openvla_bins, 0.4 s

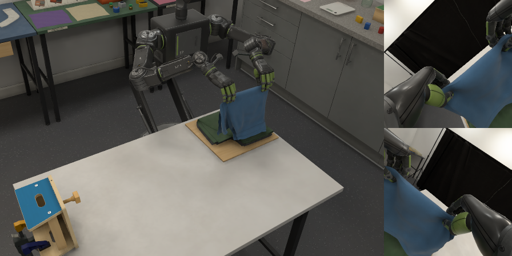R 172 -132 1885, 27 88 38, 67 11 -73, 3, tips 17 41 123, 19 60 126, 3 57 125, -13 53 122, -28 53 109. L 330 -186 1973, 7 96 28, -38 -23 90, 3, tips 17 -41 123, 20 -60 126, 4 -57 125, -13 -53 122, -28 -53 110. Base. Camera 1315, 5 -79 -62

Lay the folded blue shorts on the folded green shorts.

127 137 136 112 138 115 0 128 128 128 128 128 128 128 128 128 128 128 128 128 128 128 127 137 136 106 133 120 0 128 128 128 128 128 128 128 128 128 128 128 128 128 128 128 128 128 128
